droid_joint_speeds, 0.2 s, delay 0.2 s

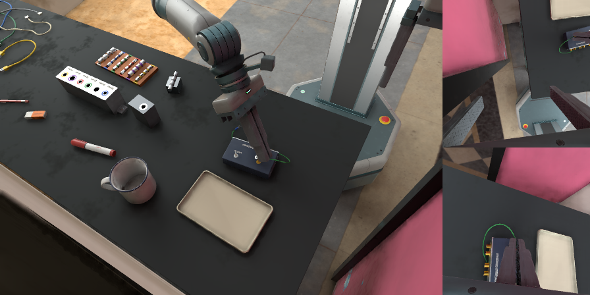R joints 69 35 -76 101 73 -58 -29, 671 -31 63, 28 53 -80, 95 -4 30, 3. L joints 88 38 -63 108 97 -116 71, 559 203 269, 0 0 -100, 0 -100 0, 128. Torso joints 661. Camera 999 136 661, -41 -37 -83, -53 84 -11

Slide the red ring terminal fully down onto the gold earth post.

[0.01, -0.01, 0.00, 0.01, -0.01, -0.01, 0.02, 1.00, 0.00, 0.00, 0.00, 0.00, 0.00, 0.00, 0.00, 0.00, 0.000]
